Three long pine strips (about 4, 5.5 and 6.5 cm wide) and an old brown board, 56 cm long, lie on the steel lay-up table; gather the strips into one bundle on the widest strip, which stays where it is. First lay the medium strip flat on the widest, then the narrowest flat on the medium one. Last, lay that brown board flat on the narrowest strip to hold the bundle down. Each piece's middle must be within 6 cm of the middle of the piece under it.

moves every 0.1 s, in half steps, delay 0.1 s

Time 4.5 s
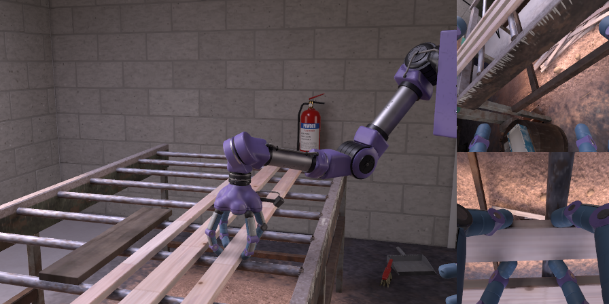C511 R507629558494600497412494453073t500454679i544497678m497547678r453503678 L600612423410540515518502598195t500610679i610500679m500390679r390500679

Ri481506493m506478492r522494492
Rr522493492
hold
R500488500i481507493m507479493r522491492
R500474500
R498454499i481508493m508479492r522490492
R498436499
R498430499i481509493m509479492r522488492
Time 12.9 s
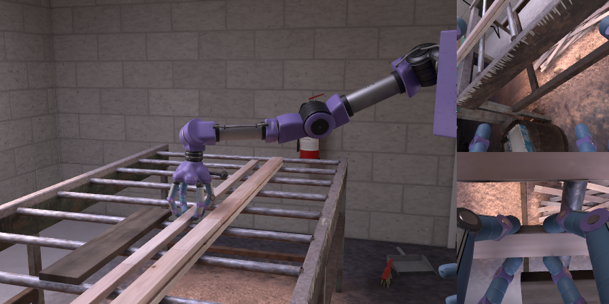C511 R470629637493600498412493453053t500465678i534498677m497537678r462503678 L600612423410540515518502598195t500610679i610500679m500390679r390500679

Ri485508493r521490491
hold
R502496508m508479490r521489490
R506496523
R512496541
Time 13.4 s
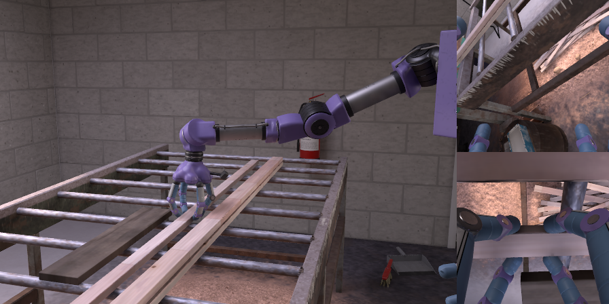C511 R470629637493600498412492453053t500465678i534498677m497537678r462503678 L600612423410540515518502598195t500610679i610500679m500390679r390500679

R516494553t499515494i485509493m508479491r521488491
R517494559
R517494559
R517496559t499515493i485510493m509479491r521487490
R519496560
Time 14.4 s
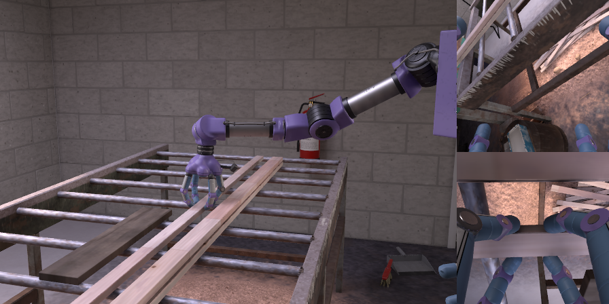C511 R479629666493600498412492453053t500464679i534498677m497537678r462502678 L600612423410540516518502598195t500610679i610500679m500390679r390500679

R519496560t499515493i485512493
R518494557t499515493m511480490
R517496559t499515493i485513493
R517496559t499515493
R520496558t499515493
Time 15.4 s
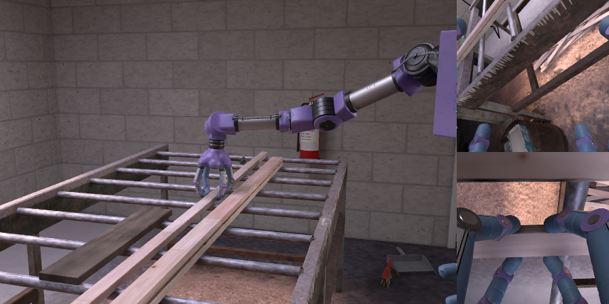C511 R488629696493600498412492452053t500464678i534498677m497537678r462502678 L600612423410540515518502598195t500610679i610500679m500390679r390500679

R504498512t500501500i499500500m499500500r501500500
Rt500498500i502500500m500502500r498500500
Rt500496500i504501500m501504500r496499500
Rt500488500i512502500m502510500r490498500
Rt500481500i520502501m504518500r482497500
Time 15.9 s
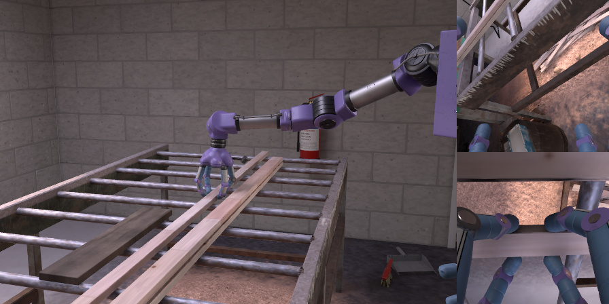C511 R489629699492600498412492453059t500462679i536498678m496540679r460504679 L600612423410540515518502598195t500610679i610500679m500390679r390500679

Rt500486500i515501501m503513500r487497500
Rt500494500m502506500r494498500
Rr500499500
Rt500501500
Ri500501500
R500502500
hold
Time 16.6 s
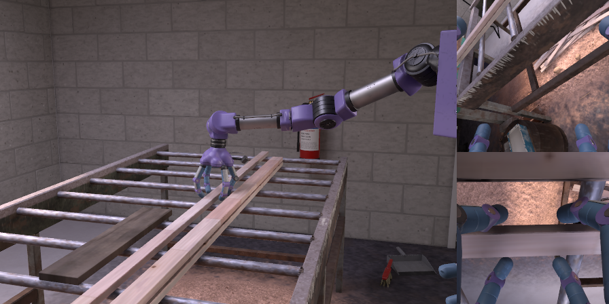C511 R489629699492600498412492452089t500446679i554499679m500554679r446500679 L600612423410540515518502598195t500610679i610500679m500390679r390500679

R500502500
hold
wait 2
R495500482
R489500462
R483500441
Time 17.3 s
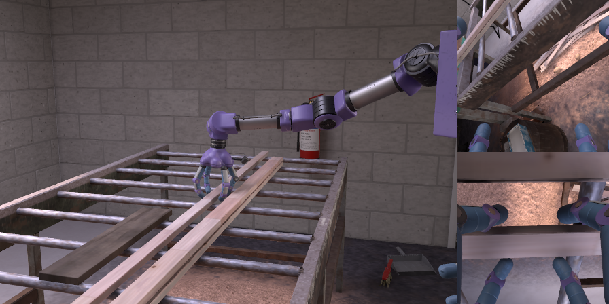C511 R489629698492600498412492453089t500446679i554500679m500554679r446500679 L600612423410540515518502598195t500610679i610500679m500390679r390500679

R479500432502500501500
R477500428
R477500426
R477500428
R477500428
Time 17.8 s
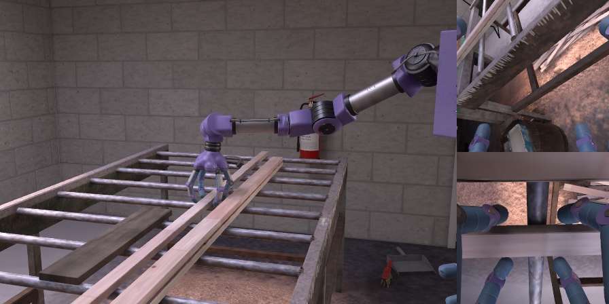C511 R484629683492600499412492452089t500446679i554500679m500554679r446500679 L600612423410540515518502598195t500610679i610500679m500390679r390500679

R478500427502500501500
R478502424
R477502426t500501500
R477500428
R477500428
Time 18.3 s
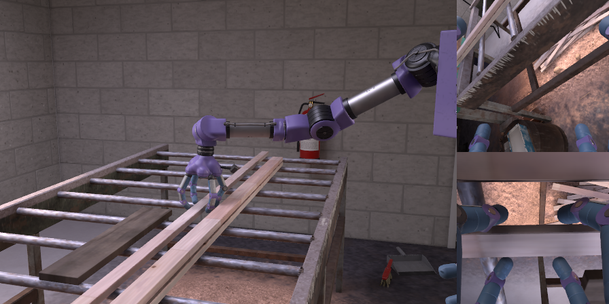C511 R477629661491600499412492452089t500446679i554500679m500554679r446500679 L600612423410540515518502598195t500610679i610500679m500390679r390500679

R477500428502500501500
R477500428
R479500429t500506500i494500500m500494500r506500500
R483500441t500512500i488500500m500488500r512500500
R488500459t500512500i488500500m500488500r512500500
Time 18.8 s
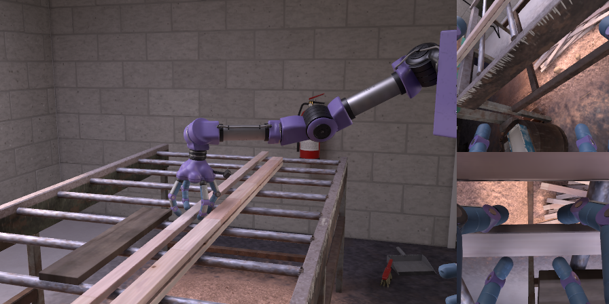C511 R472629642491600500412492452086t500448679i553500679m500553679r447500679 L600612423410540515518502598195t500610679i610500679m500390679r390500679

R492500478t500513500i488500500m500488500r512500500
Rt500513500i488500500m500488500r512500500
Rt500503500i492500500m500488500r508500500
Rt500506497i493500497m501493497r507499497
R499502502t500512493i486501492m502486492r515498492
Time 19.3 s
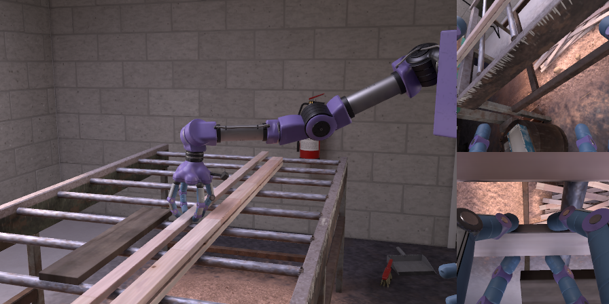C511 R470629637491600500412492452058t500462681i538499680m499539680r460501680 L600612423410540515518502598195t500610679i610500679m500390679r390500679

Rt500517491i479502489m503480489r521498489
Rt500516493i482503492
Ri484505494r519495492
Rt500514494i485505494m505481492r519494492
Ri486506494r519493492
hold
Ri485507494r519492492
hold
R499494502i486508494m506481492r519491492
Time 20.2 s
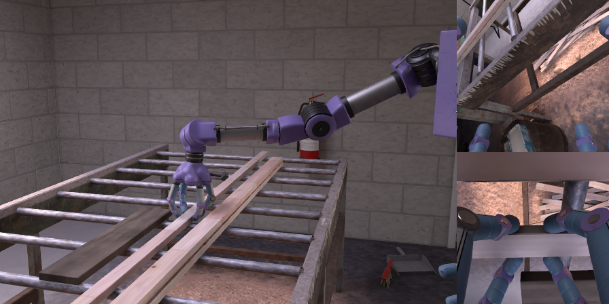C511 R470630637491600500412492453054t500464678i534497677m497537678r463503678 L600612423410540515518502598195t500610679i610500679m500390679r390500679

hold
Rr519490492
hold
Ri485509493m507481491r519489491
hold
R500486500i486510493m508481491r519488491
R500474500
R498458499
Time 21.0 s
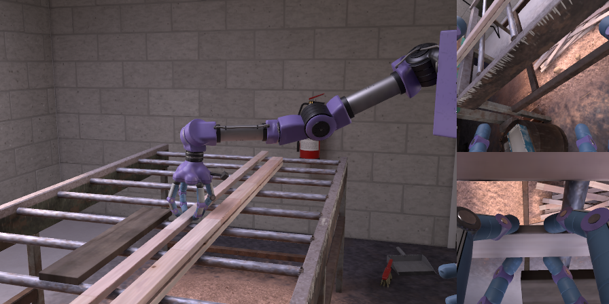C511 R470629637491600500412492452054t500463678i534498677m497537678r463502678 L600612423410540515518502598195t500610679i610500679m500390679r390500679

R498444499i485511494r519487491
R500432500
R502432501
R500442500t499514494i485512493m509481492r519486491
R500456500
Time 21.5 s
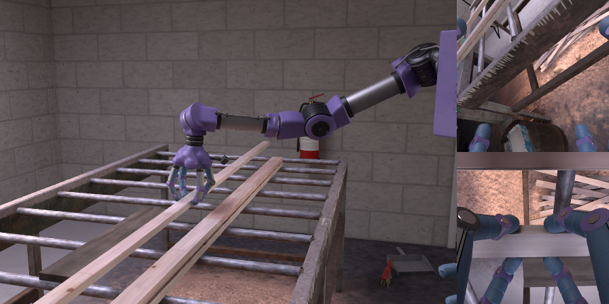C511 R470616637491600500412492452054t500463678i535498678m497537678r463502678 L600612423410540515518502598195t500610679i610500679m500390679r390500679

R500470500
hold
Rt499515494i486513493m510481491
hold
hold
hold
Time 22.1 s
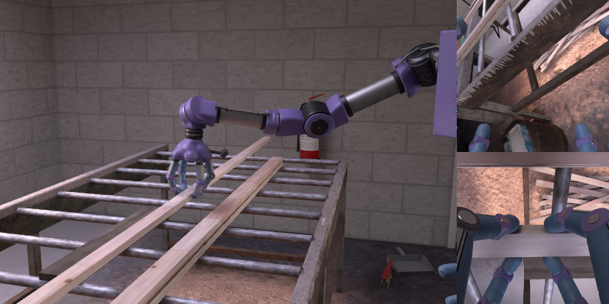C511 R470610637491600500412492452054t500463679i535498678m497537678r463502678 L600612423410540515518502598195t500610679i610500679m500390679r390500679

Rt499515493i485513493m511481491
hold
R501496498
hold
Rt499515493m512481491
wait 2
R501494484
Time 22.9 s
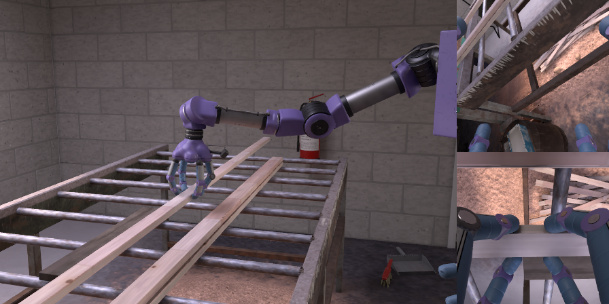C511 R470611637491600500412492452054t500463678i535498678m498537678r463502678 L600612423410540515518502598195t500610679i610500679m500390679r390500679

R503494469
R505494451t499515493m513481491
R508496443
R509496434
R508496432499500497500
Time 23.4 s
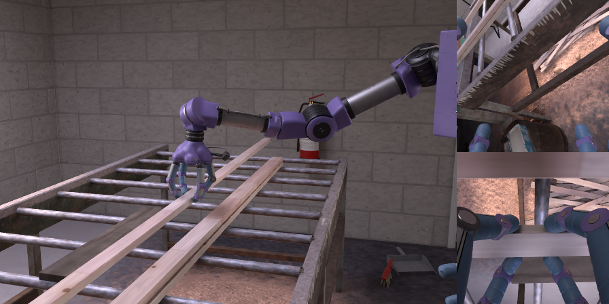C511 R471611626491600500412492452054t500463678i535498678m498537678r463502678 L600612423410540515518502598195t500610679i610500679m500390679r390500679

R509496430t499515493m514481490
R509496430t499515493
R509496430t499515493
R508494429498498499500t499515493
R510496428t499515493
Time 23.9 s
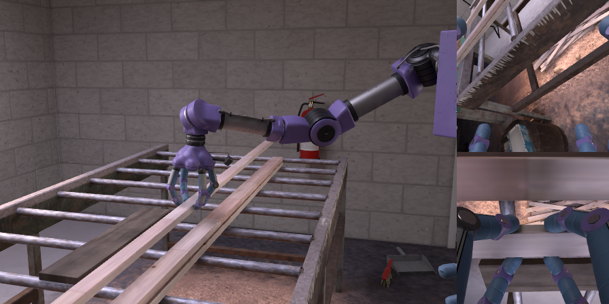C511 R474611608492600500412493452054t500463678i535498678m498537678r463502678 L600612423410540515518502598195t500610679i610500679m500390679r390500679

R509496430t499515493
R508494429498500499500t499515493
R508494429t499515493
R509496430t499515493i484514492m513481491r518486491
R509496430t499515493
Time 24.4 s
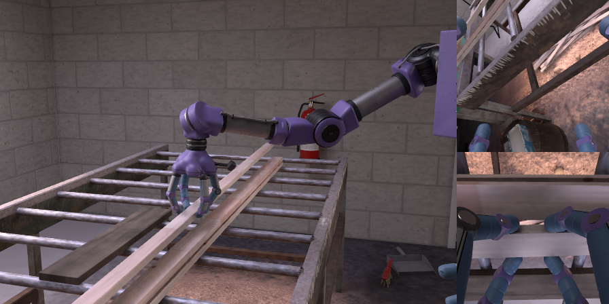C511 R476612589493600499413494452054t500463678i535498678m499537678r463502678 L600612423410540515518502598195t500610679i610500679m500390679r390500679

R509494430t499515493
R511498431t499515493
R507502441t499515493
R506510454t499515493
R505516474t498515493
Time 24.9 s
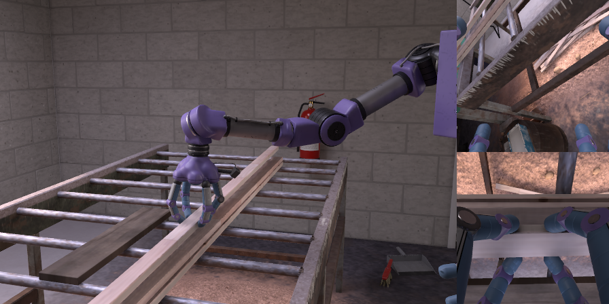C511 R479613572493600499412494452054t500463678i535498678m498537678r463502678 L600612423410540515518502598195t500610679i610500679m500390679r390500679

R501520491t498515493
R500522500t498515493
R500522500t499511495i488505494m504485493r514495494
R500512500500500500500t500504498i496504498m503495498r505496498
R500504500t500499500i501500500m500501500r499500500
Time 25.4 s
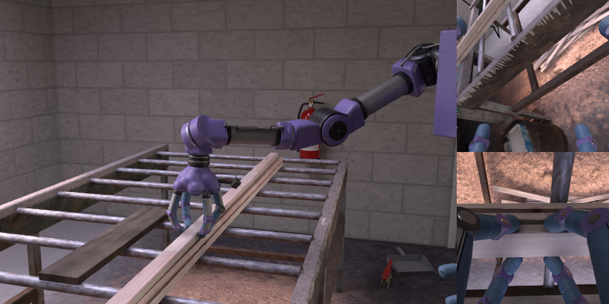C511 R479620570493600499412494452054t500463678i535497677m498537678r463503678 L600612423410540515518502598195t500610679i610500679m500390679r390500679

Rt500497500i504500500m501503500r497499500
Rt500495500i505501500m501505500r495499500
Rt500483500i518502501m503517500r484497500
Rt500482500i516502501m503517500r482497500
Rt500486500i511502501m501510501r490498501
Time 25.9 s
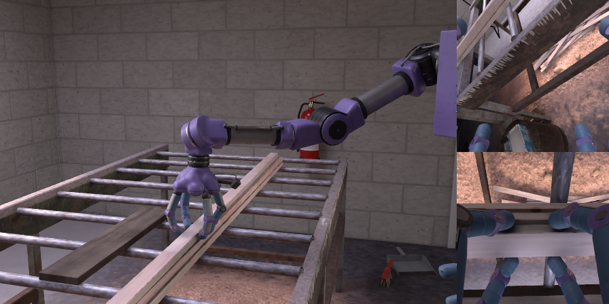C511 R479619570493600499412494452078t500451678i546498678m499548678r452501678 L600612423410540515518502598195t500610679i610500679m500390679r390500679

Rt500498500
Rt500503500
R500490500t500503500i497500499m500496499r504500499
R501470503i502500500m501500500r499500500
R493456522498504503500m500501500r499500500
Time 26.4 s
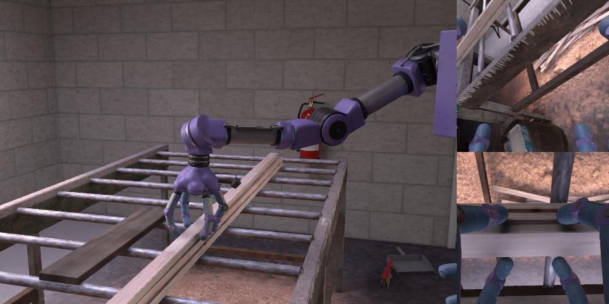C511 R479618570493600499413494452088t500446678i552500678m500553679r447500678 L600612423410540515518502598195t500610679i610500679m500390679r390500679

R484456551496512509500
R476468578494518513500
R475482584492524516500
R475492584488526519500
R478496579487526520500
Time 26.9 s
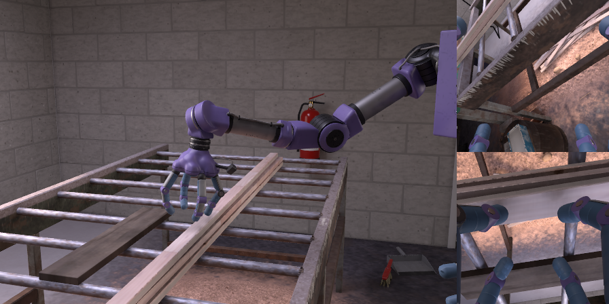C511 R474610585482598496408482466089t500446678i555500679m500554679r446500679 L600612423410540516518502598195t500610679i610500679m500390679r390500679

R479496574487526520500
R480496568485526519500
R481496566484524518500
R481496566484524518500
R479498565483524520500
